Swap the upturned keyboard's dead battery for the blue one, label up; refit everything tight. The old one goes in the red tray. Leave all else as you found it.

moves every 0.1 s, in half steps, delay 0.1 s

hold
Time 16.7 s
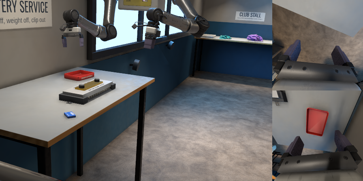C516 R409567696509599487402511516094e455549760 L521559658489599493523509597094e597528699

hold
hold
Re500494503 Le500494503
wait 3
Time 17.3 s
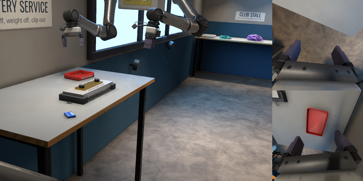C516 R409567695509599487402511516094e455548760 L521559658489599493523509597094e597527700

hold
hold
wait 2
R515504504500496500460e499508514 L505510496495486509460
R531508509500490503460e497518530 L511524493490470520460
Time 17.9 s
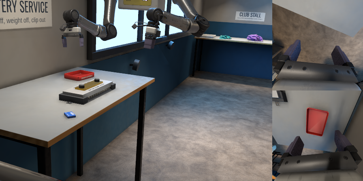C516 R409567695509599487402511516094e455548760 L521559658488599493522510597094e597527700

R552516521502482504460e499528547 L518538494487454530460
R569520526502476504500e501532557 L520544490488444539500
R589524529504472505461e514532564 L521544489490444545460e530554589
R604528533502466507500e528528565 L520544488490446548460e498584617
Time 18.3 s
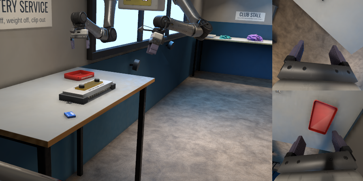C516 R422570700507599490400507502076e455554769 L525567656470592477483519597073e605533710

R613532537502462507500e532524566 L520546490494446551460e466596635
R615532538504462505500e529520563 L522544492498450552460e441588634
R613532537505462506500e533514556 L520536490500460543462e432568610
R614532536505462506500e536510551 L516526492501472531500e433548580
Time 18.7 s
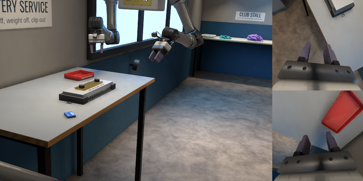C516 R446577708504600493403502474050e461559784 L530576653450576459443507582037e600551736

R613530534505462504500e527508544 L508514496499486517500e457526542
R607528532505464504500e516506538
R592524528505470504500e515504529
R576520523503476502500
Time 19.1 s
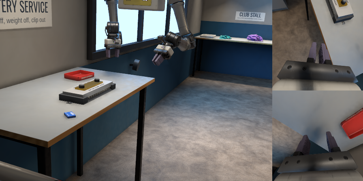C516 R470584715501600498414500448050e467561794 L531579653446571454435500576012e591557747

R553514516503482500500
R534510511503488500500
R516506505
R504502501500498500500
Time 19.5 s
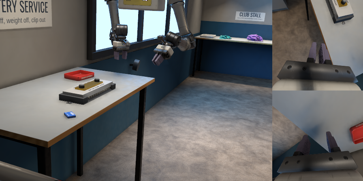C516 R481587719500600500421500439050e471561797 L531579653446571454435500576012e591557747

hold
hold
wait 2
Re478502496
Re458504492
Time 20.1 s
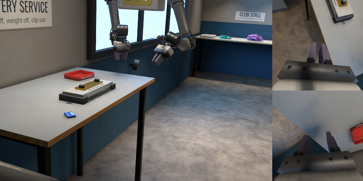C516 R481587719500600500421500438050e471561797 L531579653446571454435500576012e591557747

Re458504492
hold
hold
hold
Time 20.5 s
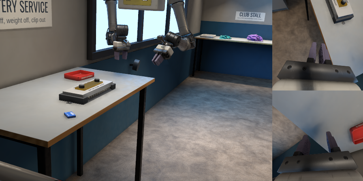C516 R481587719500600500421500438050e464562796 L531579653446571454435500576012e591557747

hold
hold
B504500500
B510500501
B519500502
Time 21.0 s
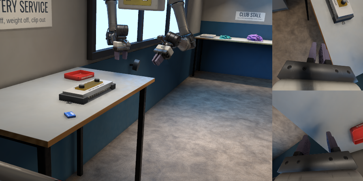C516 R481587718500600500421500438050e463562795 L531579653446571454435500576012e591557747

B527500503
B535500504
B542500505
B548499506
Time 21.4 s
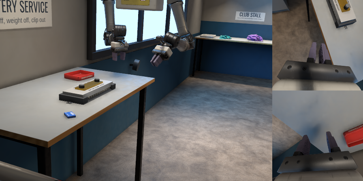C516 R477587708500600500422500438050e459562785 L528579643447571454435500576012e587557737

B553499506
B558499507
B563499507
B567499508
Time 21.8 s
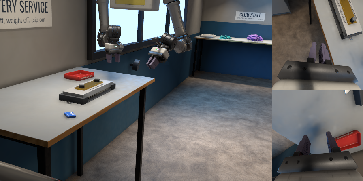C516 R468587683500600500423500436050e447562756 L520579619448571452433500574012e576557712

B569498508
B569497508
B570496508
B570496508
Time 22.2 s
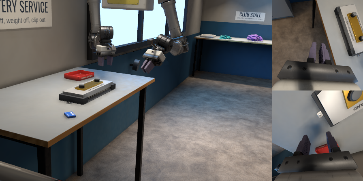C516 R459587658500600500425500434050e438562734 L513579595449571451431500573012e568557692

B569496508
B567496508
B564496507
B559495506
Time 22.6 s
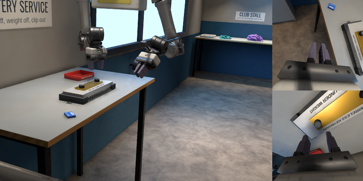C516 R449587630500600500426500432050e427562705 L504578568450570450430500571012e557557667

B554495506
B548496506
R503500502 B542497505
B535497504
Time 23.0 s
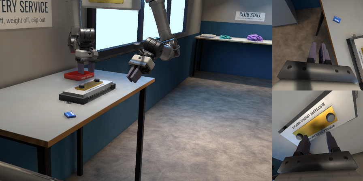C516 R441587607500600500427500431050e417562682 L497578546451571449428500570012e548557646

B527497503
B520498502
B512499502
hold
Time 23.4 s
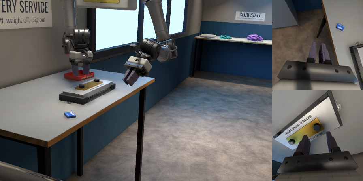C516 R437586595500600500428500430050e412562670 L494578535451571449428500569012e543557635

hold
hold
hold
hold
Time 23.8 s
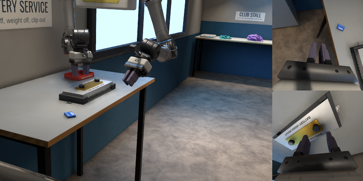C516 R437587595500600500428500430050e412562669 L494579534451571449427500569012e543557634

hold
hold
R500494500 L500494500
R500482500e500482500 L500482500e500482500
R500470500e500466500 L500470500e500466500
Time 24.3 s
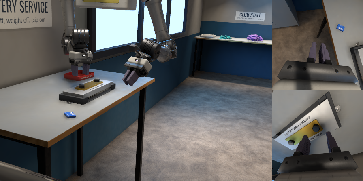C516 R437586594500600500428500430050e412562669 L494578534451571449427500569012e543557634

R501470498e499464502 L500470500e500464500
R500482500e500480500 L500482500e500480500
hold
L500500500
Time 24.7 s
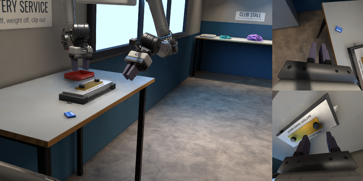C516 R437580594500600500428500430050e412555669 L494572534451571449427500569012e543551634

R500500500
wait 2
R500506500
R500514500
R498526499
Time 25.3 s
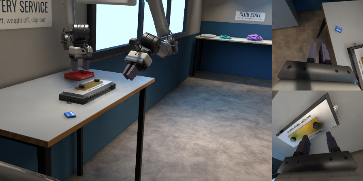C516 R437581594500600500428500430050e412556669 L494572534451571448427500569012e543551634

R497534498
R497532498
R498526499
R500516500
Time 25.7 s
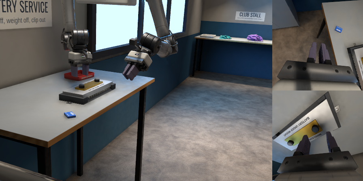C516 R436588594500600500428500430050e411556670 L494572534451571449427500569012e543551634

hold
hold
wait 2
R503516502500500500490
R506532505
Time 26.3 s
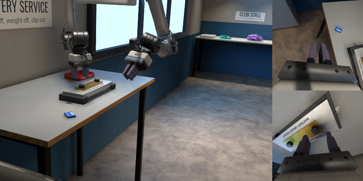C516 R436589594500600500428500430050e411556670 L494572534451571449427500569012e543551634

R509542507e498500506
R509546505e498500503
R504540501e499500502
R502528501e499502502
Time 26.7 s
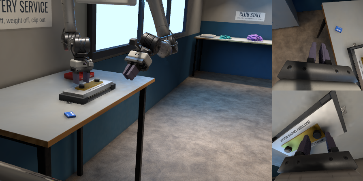C516 R438598595500600500428500430040e411556672 L494572534451571448427500569012e543551634

R500514500
hold
hold
hold
hold
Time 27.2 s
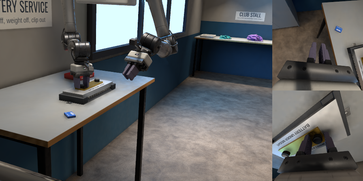C516 R438602595500600500428500430040e411556672 L494572534451571449427500569012e543551634

R500500500500500500460
hold
hold
hold
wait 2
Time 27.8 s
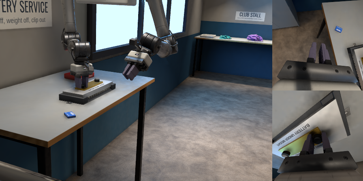C516 R438602595500600500428500430026e411556672 L494572534451571449427500569012e543551634

R500500500500474500500
R501500498500426500500
R501498498500392500500e427498466
R501498498500380500500
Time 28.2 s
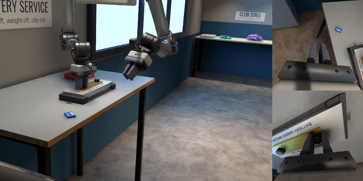C516 R438602595500600500448500415025e407556670 L494572534451571449427500569012e543551634

R501498498500380500500
R501498498500380500500e430484453
R501498498500380500500
R500498500500380500500
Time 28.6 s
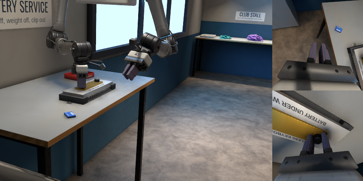C516 R438602595500600500535500406025e391554661 L494572534451571449427500569012e543551634

R502498501500380500500e444472449
R502498501500380500500
R500498500500382500500
R500498500500382500500
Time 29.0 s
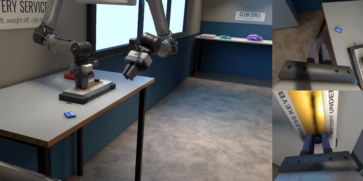C516 R438602595500600500595500469025e379548650 L494572534451571448427500569012e543551634

R500498500500382500500
R500496500500380500500e469460445
R500496500500380500500
R500496500500380500500
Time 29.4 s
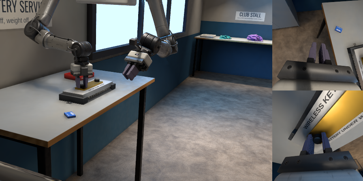C516 R438601595500600500584500555025e371541640 L494572534451571448427500569012e543551634

R500496500500380500500
R500496500500380500500
R500496500500380500500e488456450
R500496500500380500500
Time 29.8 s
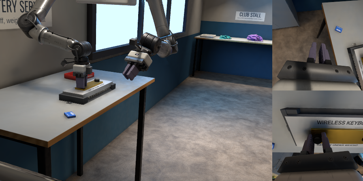C516 R438601595500600500509500600025e368533629 L494572534451571448427500569012e543551634

R500496500500382500500
R500496500500382500500
R500496500500380500500
R500496500500380500500e507450455
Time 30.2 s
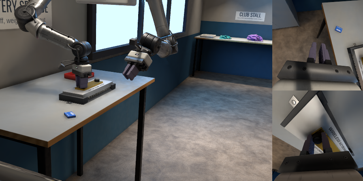C516 R438601595500600500428500569025e367523619 L494572534451571448427500569012e543551634

R500496500500380500500
R500494500500380500500
R500494500500380500500
R500494500500380500500
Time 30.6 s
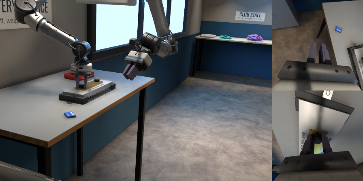C516 R438601595500600500401500486025e370514610 L494572534451571448427500569012e543551634

R500494500500408500500
R500494500500456500500
R500494500500488500500
hold
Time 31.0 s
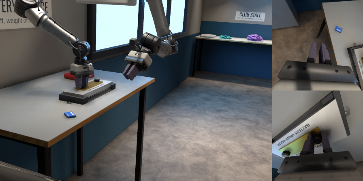C516 R438601595500600500429500430025e373507605 L494572534451571448427500569012e543551634

hold
R500494500500502500511
hold
hold
hold
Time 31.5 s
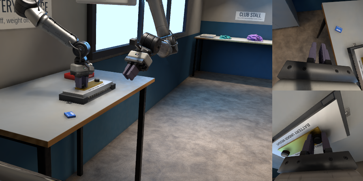C516 R438601595500600500430500429027e373507605 L494572534451571449427500569012e543551634

hold
hold
R503502500500526500500
R501502498500574500500
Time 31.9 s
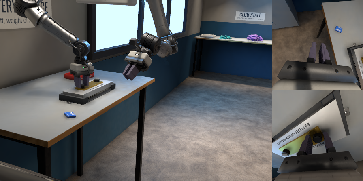C516 R438601595500600500428500431036e373507605 L494572534451571449427500569012e543551634

R500500500500608500500
R499500502500618500500
R500502500500620500500
R500502500500620500500
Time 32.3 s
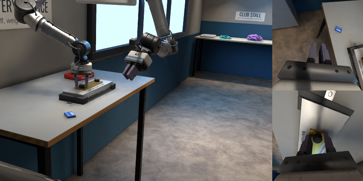C516 R438601595500600500400500502036e369514611 L494572534451571449427500569012e543551634

R500500500500620500500e492540537
R500500500500618500500
R500500500500618500500
R502502501500620500500
